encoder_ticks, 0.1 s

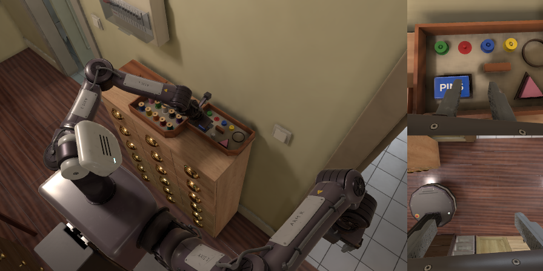R joints 7 140 -15 96 -78 49 92, 348 -530 279, 0 0 -100, 0 -100 0, 110. L joints 109 23 -115 95 -57 -9 -31, 595 55 79, 46 -9 -89, -21 -98 -1, 37. Torso joints 884. Base. Camera -11 -400 1087, 44 35 -83, 59 -80 -2
2129,3643,1877,3146,1157,2603,3089,110,3286,2315,741,3132,1396,1950,1700,37,884,0,0,2048

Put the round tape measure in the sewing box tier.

2127,3642,1876,3143,1157,2603,3088,110,3308,2388,714,3106,1445,2037,1524,59,884,0,0,2048
